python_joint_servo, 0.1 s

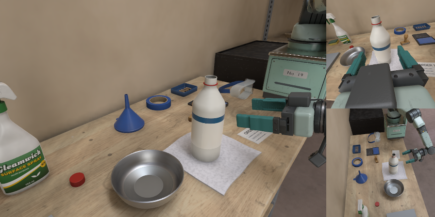R joints -104 73 16 70 -81 100 147, -9 530 176, 97 8 -21, 8 -100 0, 94. Camera -161 981 402, 62 -65 -44, -73 -69 -2
arm.servo_j([-1.814, 1.282, 0.276, 1.224, -1.412, 1.750, 2.566])
arm.gripper.move(0.094)

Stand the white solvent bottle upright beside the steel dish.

finish()
